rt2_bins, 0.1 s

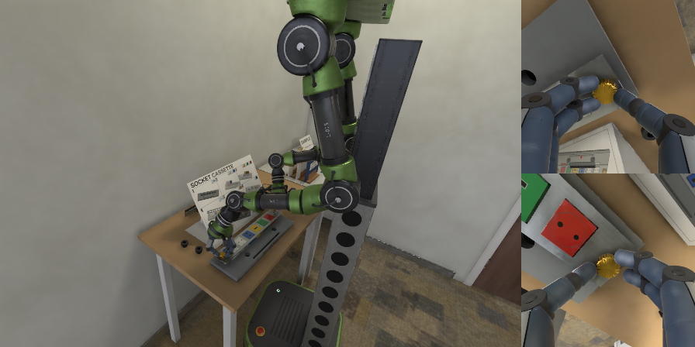R 217 -101 868, 2 -2 -100, 59 -80 3, 22, tips 0 -21 144, 12 15 146, -12 23 147. L 296 268 865, -2 -2 -100, 74 67 -3, 13, tips 0 14 143, 12 -18 146, -12 -14 145. Base. Camera -80 851 1568, 34 -82 -46, -91 -41 6

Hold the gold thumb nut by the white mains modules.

0 128 127 128 127 128 169 205 128 128 128 128 127 128 128 128 128 128 128 128 128 128 128 255 128 128 128 128 128 128 128 128 128 128 128 128
